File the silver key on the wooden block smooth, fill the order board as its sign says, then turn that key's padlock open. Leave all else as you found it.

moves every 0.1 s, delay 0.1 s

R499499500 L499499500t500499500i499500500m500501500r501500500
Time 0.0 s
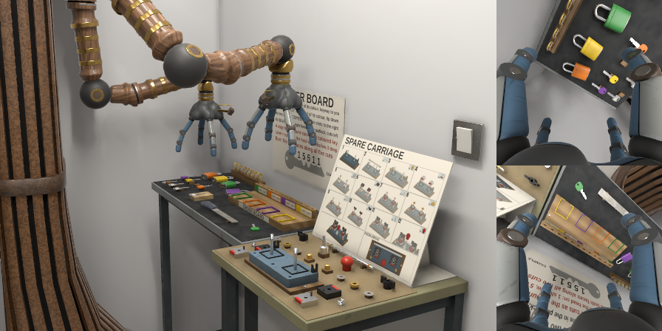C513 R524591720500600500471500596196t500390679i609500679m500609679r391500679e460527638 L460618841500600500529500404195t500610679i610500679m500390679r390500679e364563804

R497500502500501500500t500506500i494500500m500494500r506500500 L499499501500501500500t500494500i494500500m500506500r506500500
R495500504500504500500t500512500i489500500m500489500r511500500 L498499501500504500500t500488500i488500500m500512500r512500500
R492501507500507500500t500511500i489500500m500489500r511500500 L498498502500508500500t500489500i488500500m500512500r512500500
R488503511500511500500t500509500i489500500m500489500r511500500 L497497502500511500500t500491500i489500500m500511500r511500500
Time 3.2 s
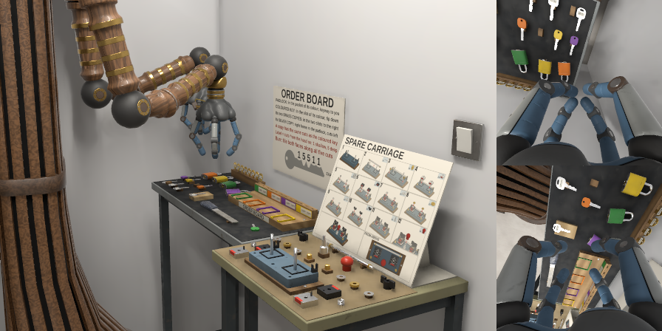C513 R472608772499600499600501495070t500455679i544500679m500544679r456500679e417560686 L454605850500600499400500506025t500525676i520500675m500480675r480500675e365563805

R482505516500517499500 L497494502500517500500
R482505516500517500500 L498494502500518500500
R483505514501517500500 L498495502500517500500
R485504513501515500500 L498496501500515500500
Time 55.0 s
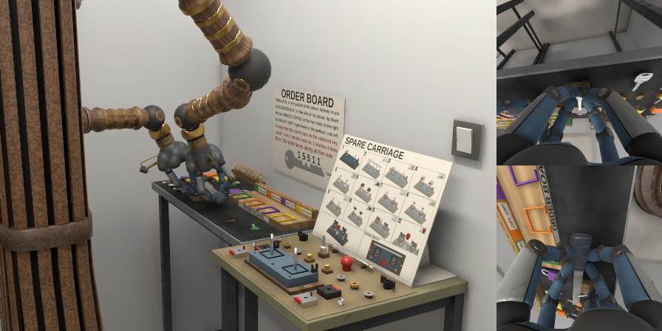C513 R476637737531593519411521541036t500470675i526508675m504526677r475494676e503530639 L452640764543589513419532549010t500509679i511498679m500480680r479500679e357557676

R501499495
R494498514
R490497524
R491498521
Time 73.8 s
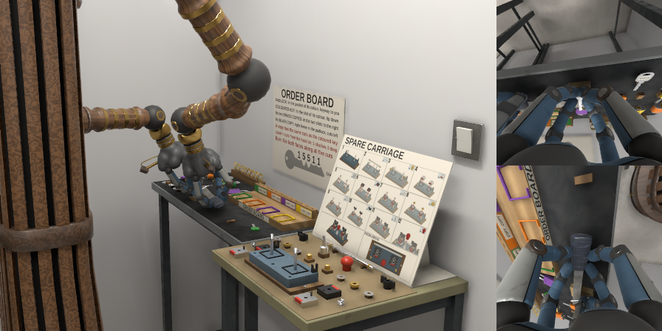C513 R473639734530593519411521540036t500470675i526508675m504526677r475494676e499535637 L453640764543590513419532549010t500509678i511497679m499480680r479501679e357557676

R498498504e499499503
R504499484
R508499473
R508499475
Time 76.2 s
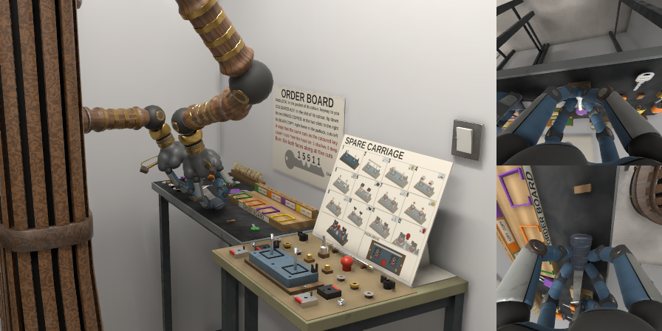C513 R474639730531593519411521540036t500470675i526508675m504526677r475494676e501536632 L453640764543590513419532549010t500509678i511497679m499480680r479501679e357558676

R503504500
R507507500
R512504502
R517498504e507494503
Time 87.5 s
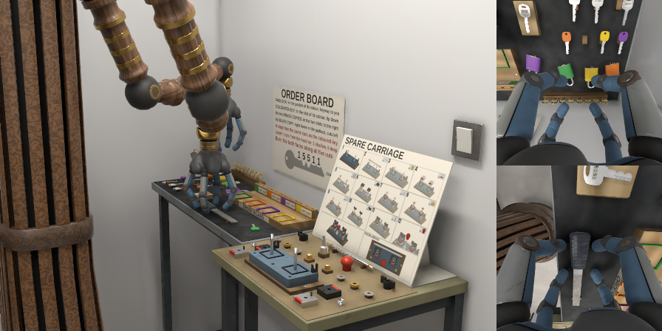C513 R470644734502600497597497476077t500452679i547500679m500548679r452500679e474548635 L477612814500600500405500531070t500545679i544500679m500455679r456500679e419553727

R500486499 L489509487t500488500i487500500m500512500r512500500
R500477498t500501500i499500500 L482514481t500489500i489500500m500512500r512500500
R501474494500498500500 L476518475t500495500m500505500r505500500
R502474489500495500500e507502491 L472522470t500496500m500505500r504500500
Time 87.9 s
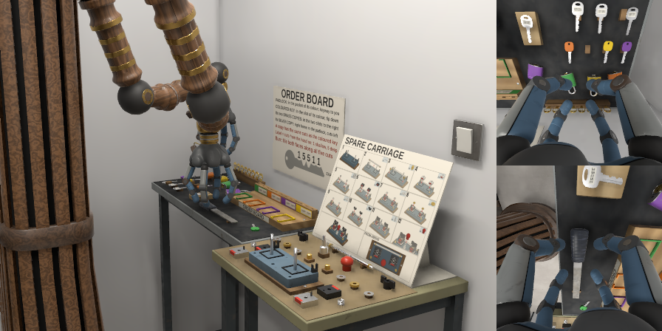C513 R471636733502600497597497477078t500451679i550500679m500548679r452500679e475549632 L470618807500600500405500531042t500530679i530500679m500468679r469500679e411557720

R505478481499492500500 L472522470t500497499i494500498m500505498r505500498
R509484473499487501500 L474520473t500499500i499500500m500502500r502500500
R511489467499484501500 L480516479m500501500
R513491463499482501500 L487511485
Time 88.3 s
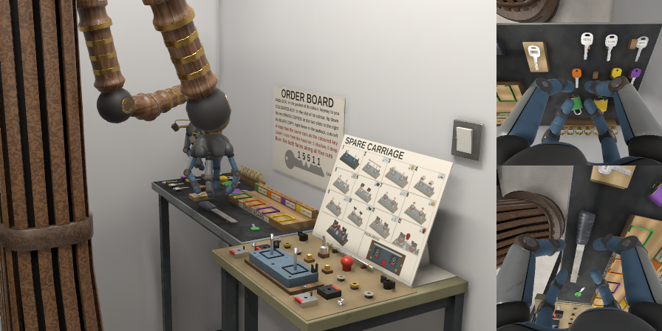C513 R474628723502600498600498495078t500451679i549500679m500548679r452500679e475553620 L459627796500600501405500531038t500529679i528500679m500471679r472500679e399561709

R513492461499481500500 L492506491i501500500
R513493461499481500500e486512467
R512493462499481500500e476512471
R512492462499481500500e462511475 L500499499
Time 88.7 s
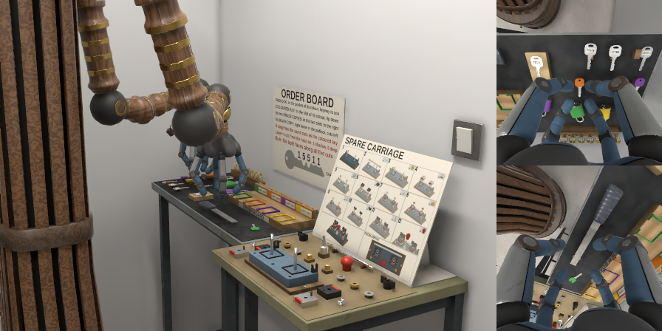C513 R480625707501600499597499524078t500451679i549500679m500548679r452500679e465560605 L457629793500600500405500531038t500529679i528500679m500471679r471500679e397562708

R511492461498482500500e455509480
R512492460498482500500
R512492461499481500500
R512492461499481499500
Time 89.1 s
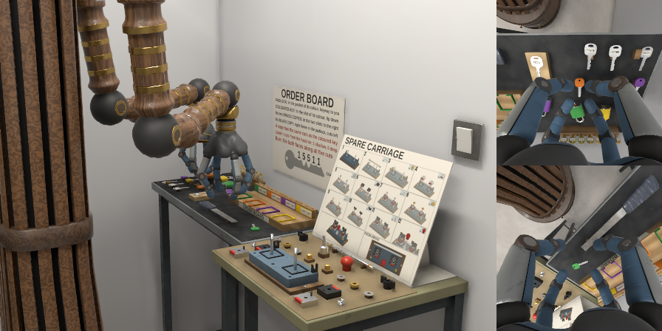C513 R486621691500600499587500550078t500451679i549500679m500548679r452500679e441563598 L457629793500600500405500531038t500529679i528500679m500471679r471500679e397562708

R512492461498481499500
R513492461498481499500
R513493461499481500500
R513493461499481500500
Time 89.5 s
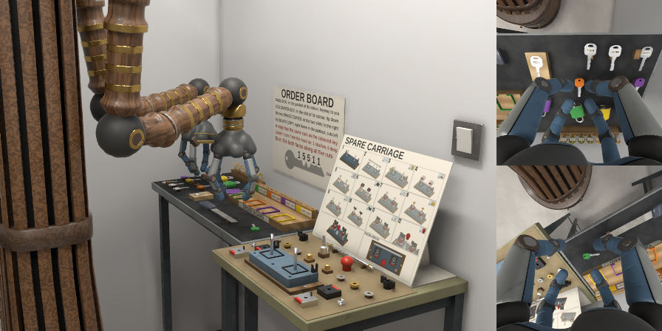C513 R491618675500600500569500572078t500451679i549500679m500548679r452500679e425561595 L457629794500600500405500531038t500529679i528500679m500471679r471500679e397562708

R513492461499481499500
R512492461499481500500e491499490
R512492462499481500500e496500488
R513491462499482500500e499500487
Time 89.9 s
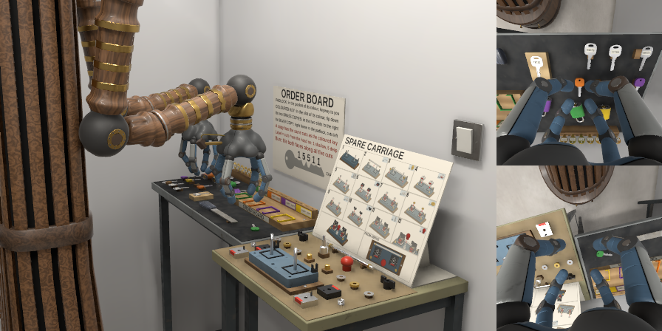C513 R497614658501600500545500589078t500451679i549500679m500548679r452500679e419561591 L457629793500600500405500531038t500529679i528500679m500471679r471500679e397562708

R513492461499482500500
R513492462499481500500
R513492462499481500500
R512492462499481500500
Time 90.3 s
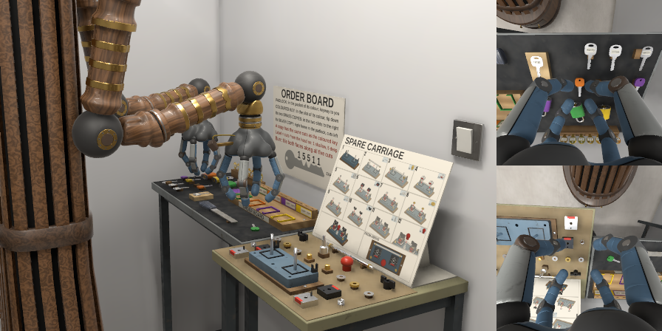C513 R503610642501600500518500598078t500451679i549500679m500548679r452500679e416560587 L457629793500600500405500531038t500529679i528500679m500471679r471500679e397562708

R512492462499482500500
R513491462499482500500
R513491462500482500500
R513492462500482500500
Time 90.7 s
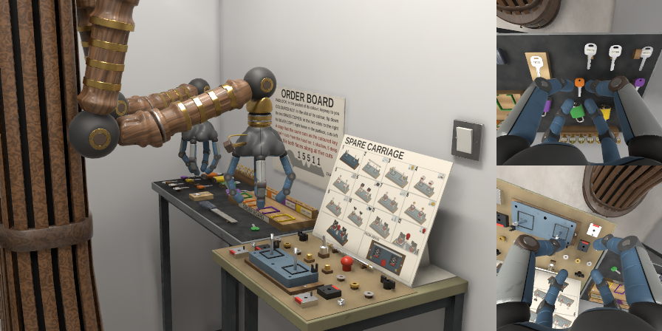C513 R509607626500600501490500600078t500451679i549500679m500548679r452500679e415560584 L457629793500600500405500531038t500529679i528500679m500471679r471500679e397562708

R512492464499482500500
R511492467499484500500
R509494473500487500500
R506496481500491500500
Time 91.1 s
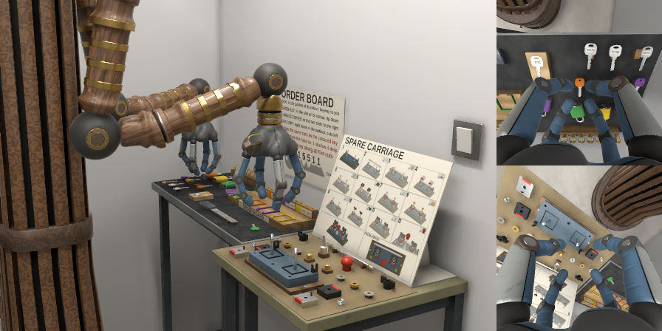C513 R514604612500600501466499594078t500451679i549500679m500548679r452500679e417560583 L457629793500600500405500531038t500529679i528500679m500471679r471500679e397562708

R503498489499495500500
R500499495
hold
hold
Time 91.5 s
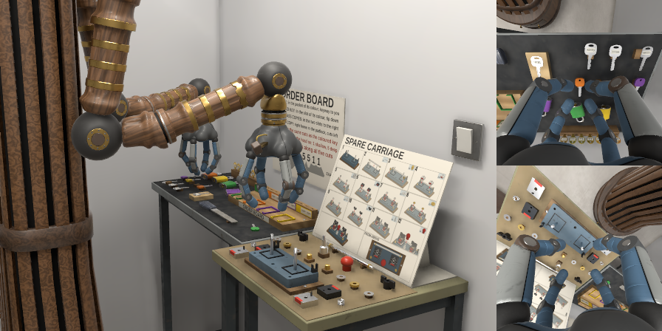C513 R515603609500600500462500592078t500451679i549500679m500548679r452500679e418560582 L458629793500600500405500531038t500529679i528500679m500471679r471500679e397562708

hold
hold
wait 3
L499504500t500498499i497500499m500502499r503500499
L499510500t500495498i493500497m500507497r507500497
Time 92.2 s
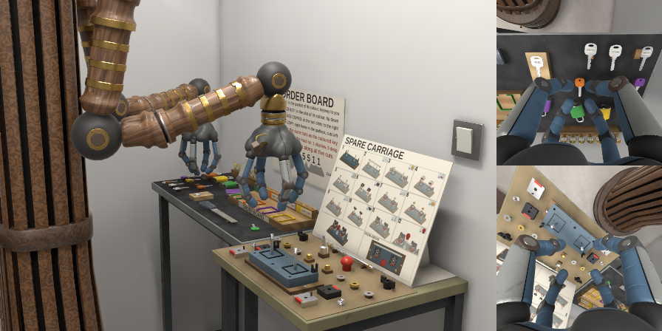C513 R514603609500600500462500592078t500451679i549500679m500548679r452500679e417560582 L458629793500600500405500531038t500529679i528500679m500471679r471500679e397562708

L499517499500499500500t500499499i498500499m500502499r502500499
L500521499t500497499i495500498m500505498r505500498
L500520499t500502502i504500502m500497502r497500502
L500516500
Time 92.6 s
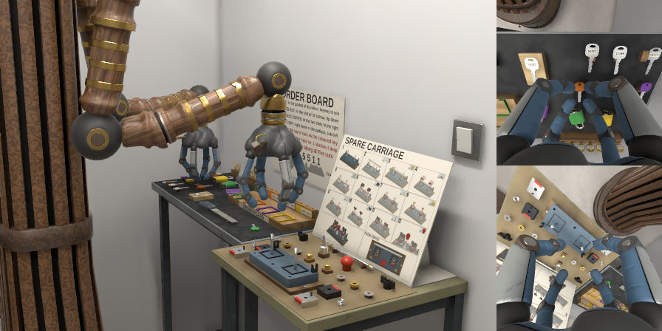C513 R514603609500600500462500592078t500451679i549500679m500548679r452500679e418560582 L458637794500600500405500530030t500526677i524500677m500476677r476500677e398562708

L499510499t500502501
L499505499
Lr499500500
hold
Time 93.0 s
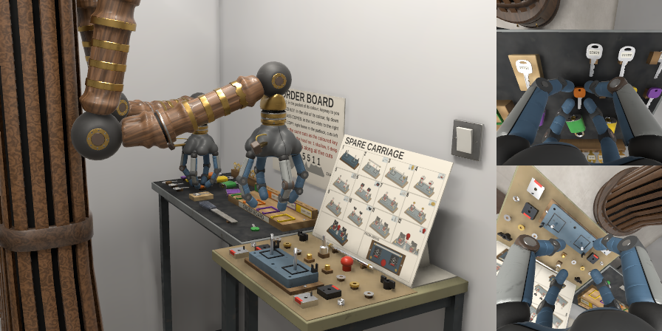C513 R514603609500600500462500592078t500451679i549500679m500548679r452500679e417560582 L458642794500600500405500530035t500528679i528500679m500473679r473500679e398562708

Lt500498500i497500500m500503500r503500500
Lt500496500i495500500m500505500r505500500
Lt500496500i495500500
Lt500496500i495500500m500505500r505500500
Lt500496500i495500500m500505500r505500500
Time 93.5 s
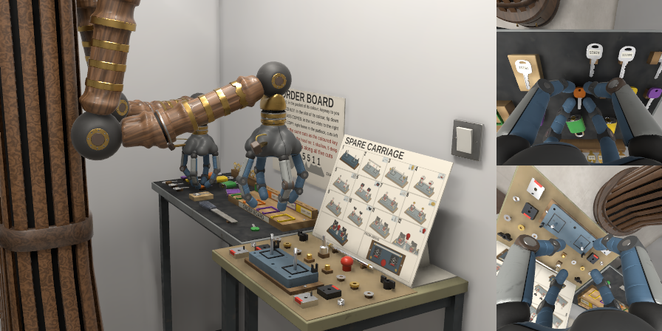C513 R514603609500600500462500592078t500451679i549500679m500548679r452500679e418560582 L458642794500600500405500530027t500524679i523500679m500477679r477500679e398562708

Lt500496500i494500500m500505500r505500500
Lt500496500i494500500m500505500r506500500
Lt500496501i497500500m500506500r503500500
Lt500495500i500500499m500501499r500500499
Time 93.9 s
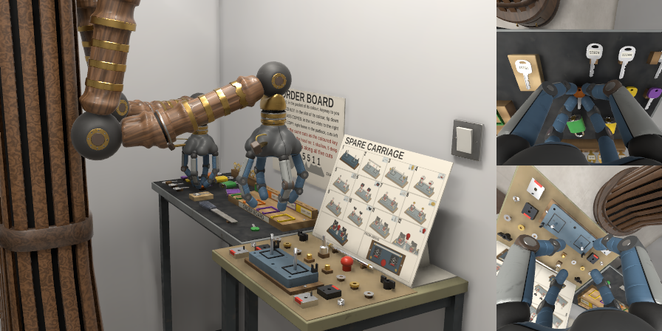C513 R514603609500600500462500592078t500451679i549500679m500548679r452500679e418560582 L458642794500600500405500530017t500519679i519500680m500482679r481500680e398562708

Lt500495500m500500499r500500499
R499500500 L499501499t500494499
Lt500495500
Lt500495500
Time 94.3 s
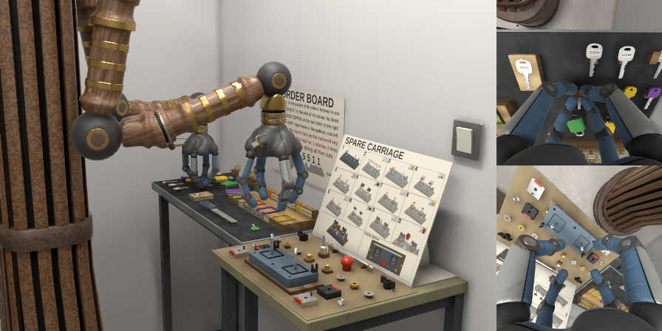C513 R514603609500600500462500592078t500451679i549500679m500548679r452500679e418560582 L458641794500600500405500530011t500514679i519500679m500483678r482500679e398562708

Lt500496498i493500497m500507497r507500497
Lt500491494i485500492m500515492r515500492
Lt500488491i480500488m500520488r520500488
hold
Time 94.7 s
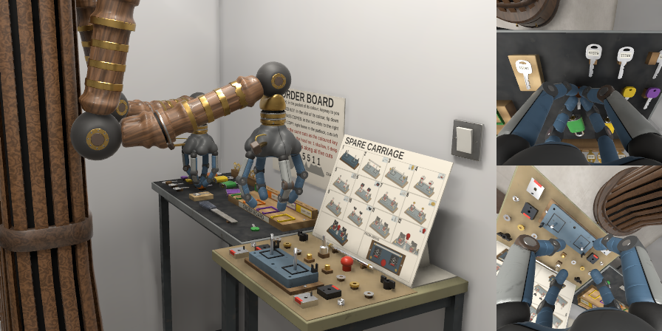C513 R514603609500600500462500592078t500451679i549500679m500548679r452500679e418560582 L457641794500600501405500530009t500512679i516500678m500483678r484500678e398562708

hold
hold
L500498499
L500495499
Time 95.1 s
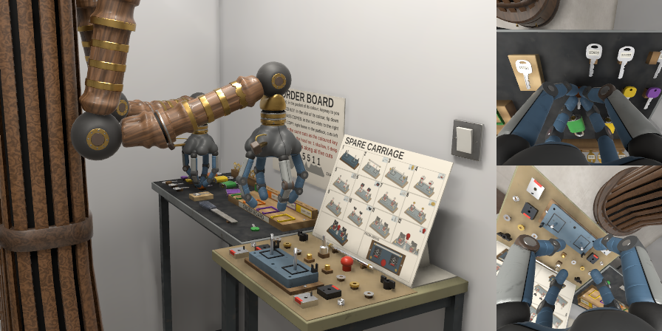C513 R514603609500600500462500592078t500451679i549500679m500548679r452500679e418560582 L457641794500600500405500530009t500512678i516500678m500483678r484500678e398562708

L501490498500501500500
L502488496500504500500
L504488495502508501500
L507490493503511502500
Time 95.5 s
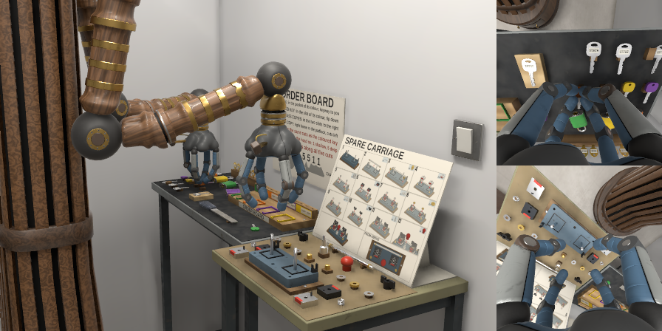C513 R514603609500600500462500592078t500451679i549500679m500548679r452500679e417560582 L459637793500600502407499536009t500512678i516500678m500483678r484500678e397562708

L510493490503514502500
L512494489505516502500
L512495489507516503500
L512496489508516503500
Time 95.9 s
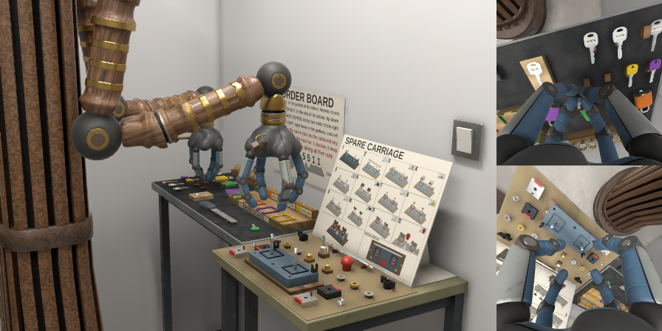C513 R514603609500600500462500592078t500451679i549500679m500548679r452500679e417560582 L464634789497599510417492556009t500512678i516500678m500483678r484500678e396562705

L512497489509515504500
L512496489511514504500
L512496489512513504500
L511497488511513505500
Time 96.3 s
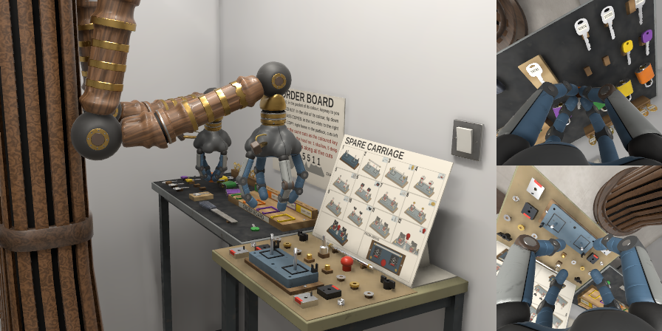C513 R514603609500600500462500592078t500451679i549500679m500548679r452500679e417560582 L469633785494596526432477570009t500512678i516500678m500483678r484500678e392563701

L511496489511513505500
L511496489512513504500
L511497489512514504500
L510497490512514504500
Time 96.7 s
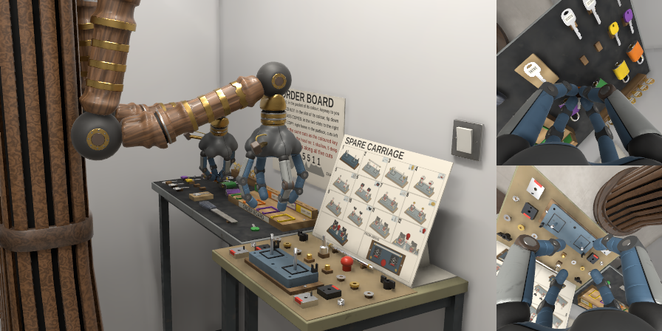C513 R514603609500600500462500592078t500451679i549500679m500548679r452500679e417560582 L474631781495590543450460577009t500512678i516500678m500483678r484500678e389563697

L510497489511513504500
L510497489511513504500
L511497489512513505500
L510497489512514505500
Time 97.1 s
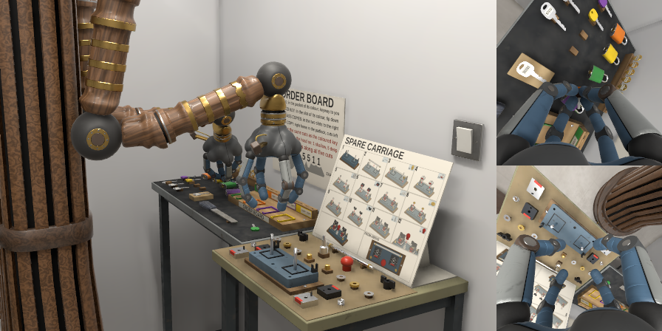C513 R514603609500600500462500592078t500451679i549500679m500548679r452500679e417560582 L479630778498583556466446577009t500512678i516500678m500483678r484500678e386563695

L510497489511514504500
L510497490511513504500
L510497490512513504500
L510497490512514504500
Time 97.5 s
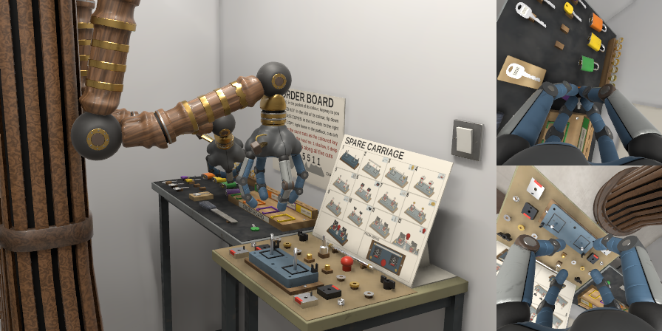C513 R514603609500600500462500592078t500451679i549500679m500548679r452500679e418560582 L484628774506572569486432572009t500512678i516500678m500483678r484500678e382563693

L510497490511514504500
L510497490511514504500
L509497490512514504500
L509498490512513504500
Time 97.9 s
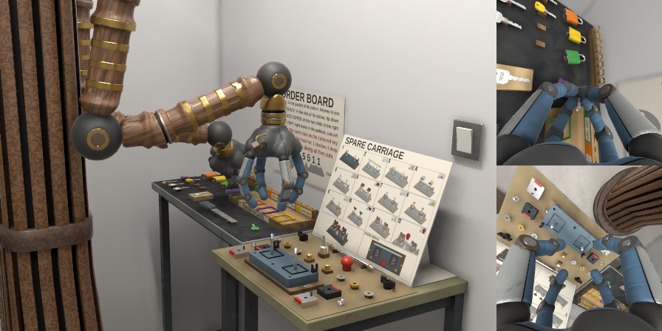C513 R514603609500600500462500592078t500451679i549500679m500548679r452500679e418560582 L490627769518558579508419558009t500512678i516500678m500483678r484500678e378563692

L510497491511513504500
L510497491511514504500
L509497491512514504500
L509497491512514504500
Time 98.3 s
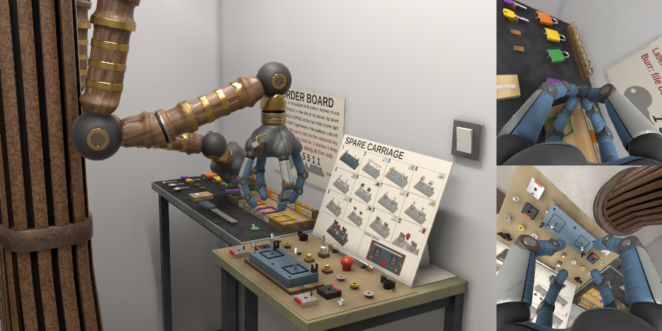C513 R515603609500600500462500592078t500451679i549500679m500548679r452500679e418560582 L495625765531546583524411540009t500512678i516500678m500483678r484500678e375562691

L509497491511514504500
L509497491511513504500
L510497491511513504500
L510497491511514504500
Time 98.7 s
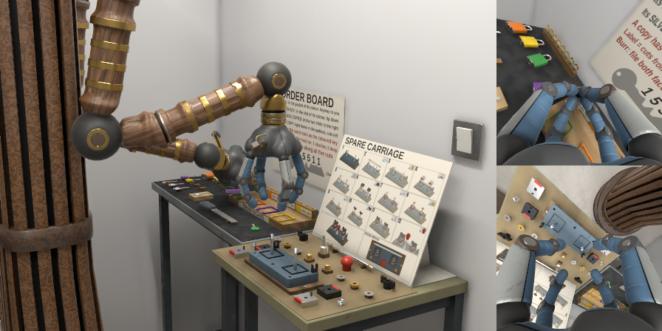C513 R514603609500600500462500592078t500451679i549500679m500548679r452500679e418560582 L500624761545535582536409518009t500512678i516500678m500483678r484500678e372562692

L509497491512514504500
L509496491512514504500
L509496492511514505500
L509497491511514505500
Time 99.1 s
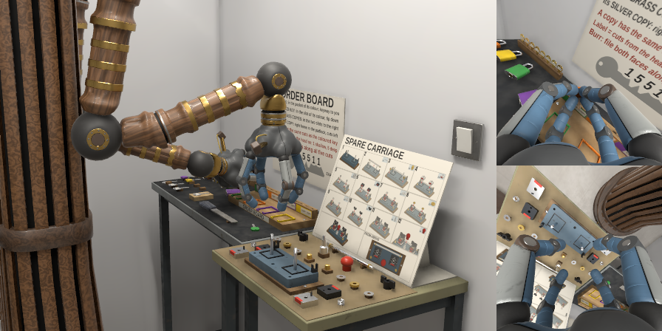C513 R514603609500600500462500592078t500451679i549500679m500548679r452500679e418560582 L505622758560525576544411494009t500512678i516500678m500483678r484500678e369562692

L509497491511514504500
L509497492511514504500
L510496492511514504500
L510496492511514504500
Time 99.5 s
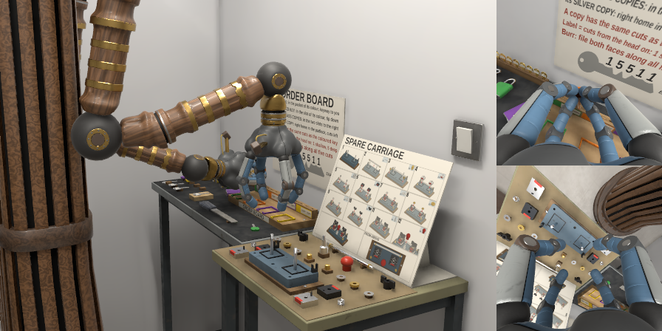C513 R514603609500600500462500592078t500451679i549500679m500548679r452500679e418560582 L511621753573517566547417470009t500512678i516500678m500483678r484500678e367561694

L510496492511514504500
L509496492511514504500
L509497492510513504500
L508497493509511503500
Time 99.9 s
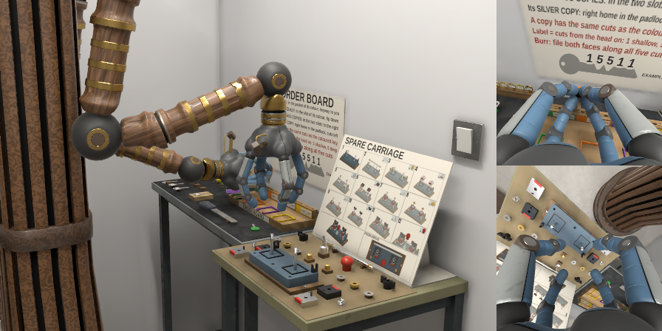C513 R514603609500600500462500592078t500451679i549500679m500548679r452500679e418560582 L516620750584513552544427448009t500512678i516500678m500483678r484500678e366561697

L505497495507508501500
L503498497505505500500
L501498498
L500498499501501500500
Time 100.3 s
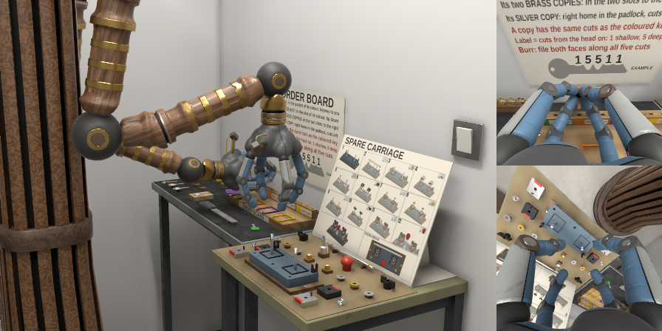C513 R514603609500600500462500592078t500451679i549500679m500548679r452500679e418560582 L518619748588510546540432439009t500512678i516500678m500483678r484500678e366561699

L499499499
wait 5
L499499500
hold
L499499500
hold
hold
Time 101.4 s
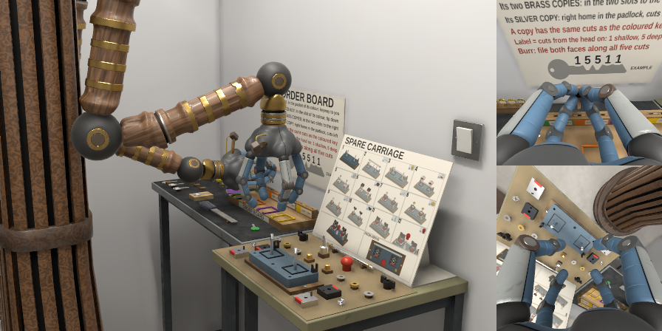C513 R514603609500600500462500592078t500451679i549500679m500548679r452500679e418560582 L518619748588510546540432438009t500512678i516500678m500483678r484500678e366561700

L499505500501500500500
L499511500502500501500
L499513500
L499512500
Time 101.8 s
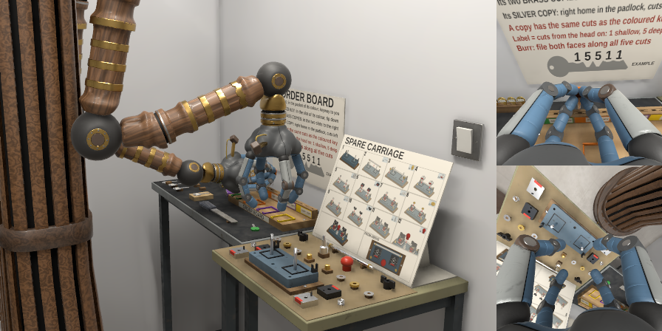C513 R514603609500600500462500592078t500451679i549500679m500548679r452500679e418560582 L518623748588510546541434437009t500512678i516500678m500483678r484500678e368561700

L499509499
L498505500
L498502500
hold
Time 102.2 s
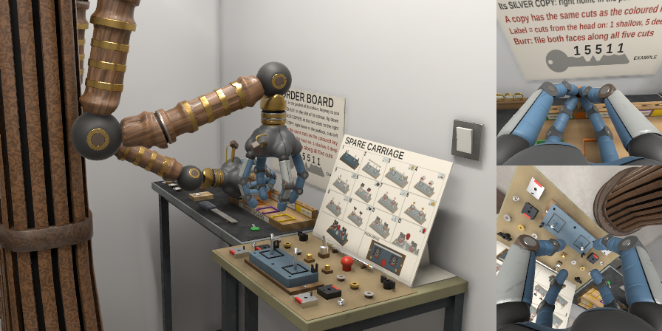C513 R514603609500600500462500592078t500451679i549500679m500548679r452500679e418560582 L517626748588510546541434437009t500512678i516500678m500483678r484500678e369562701

hold
L499502500
L499505500
L499506500
L499505499i482500489
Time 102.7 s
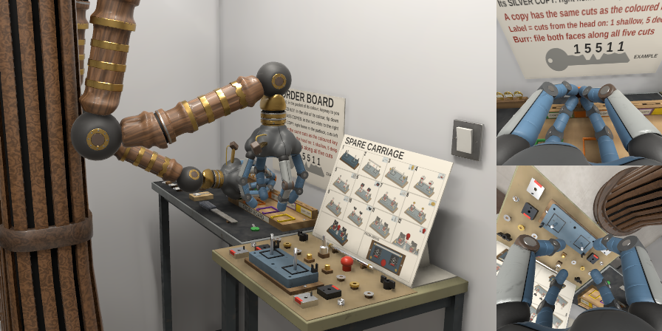C513 R514603609500600500462500592078t500451679i549500679m500548679r452500679e418560582 L517627748588510546541434437009t500512678i516500678m500483678r484501678e370562701

L499503499t500494495i489500493m500513492r512499492
Lt500506499i501500498m500500498r499499498
Lt500513501i509500501m500491501r490499501
Lt500513501i511499502m500489501r489499502
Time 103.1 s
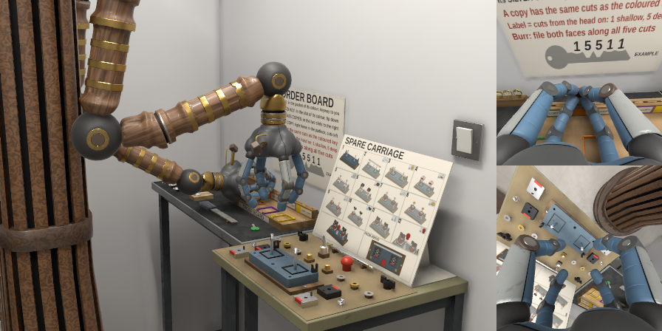C513 R514603609500600500462500592078t500451679i549500679m500548679r452500679e418560582 L517628748588510546540434437010t500513677i517501677m500484678r484501677e371562701

Lt500511501m500489502r490500502
Lt500504500i505500501m500495501
Li501500500r499500500
hold
